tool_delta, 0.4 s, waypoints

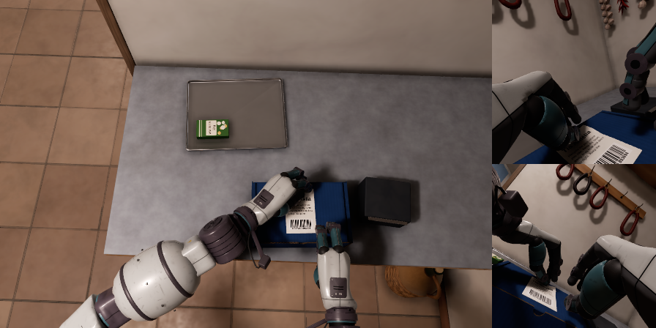R 187 903 156, 2 67 74, 2 -74 67, 18, tips 21 38 153, 30 76 154, 6 77 155. L 149 936 277, 62 73 29, -36 60 -72, 3, tips 19 -49 152, 30 -71 154, 6 -72 154. Base. Camera 1044, 1 94 35, 100 -1 0

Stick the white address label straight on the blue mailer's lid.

R452515487501500500499t500502500i500500500m500500500 L520533494507496490518t498519504i500500500m500500499 B500500500
